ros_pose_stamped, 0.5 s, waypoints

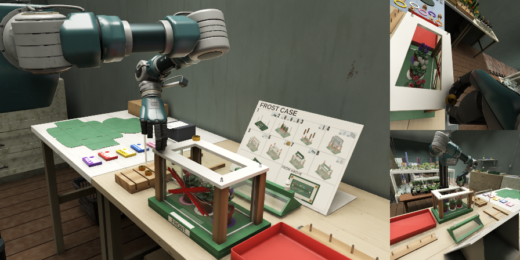R 394 -36 213, 0 1 -100, -45 -89 -1, 18, tips 16 29 124, 24 62 125, 6 61 125, -10 41 56, -22 42 51. Base. Camera -129 -849 565, 60 74 -30, 78 -63 1
pose: {position: {x: 0.3937, y: -0.0358, z: 0.2131}, orientation: {x: -0.973, y: 0.230, z: 0.000, w: 0.004}}
gripper: {position: 0.0180}
thumb: {thumb_x: 0.0161, thumb_y: 0.0288, thumb_z: 0.1239}
index: {index_x: 0.0238, index_y: 0.0625, index_z: 0.1253}
middle: {middle_x: 0.0065, middle_y: 0.0610, middle_z: 0.1249}
ring: {ring_x: -0.0100, ring_y: 0.0414, ring_z: 0.0564}
little: {little_x: -0.0219, little_y: 0.0420, little_z: 0.0513}
base: {forward: 0.0000, left: 0.0000, turn_left: 0.000}

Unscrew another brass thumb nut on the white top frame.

pose: {position: {x: 0.3949, y: -0.0361, z: 0.2131}, orientation: {x: -0.942, y: -0.336, z: -0.001, w: 0.000}}
gripper: {position: 0.0030}
thumb: {thumb_x: 0.0153, thumb_y: 0.0385, thumb_z: 0.1218}
index: {index_x: 0.0226, index_y: 0.0556, index_z: 0.1234}
middle: {middle_x: 0.0064, middle_y: 0.0576, middle_z: 0.1236}
ring: {ring_x: -0.0107, ring_y: 0.0432, ring_z: 0.0556}
little: {little_x: -0.0216, little_y: 0.0419, little_z: 0.0512}
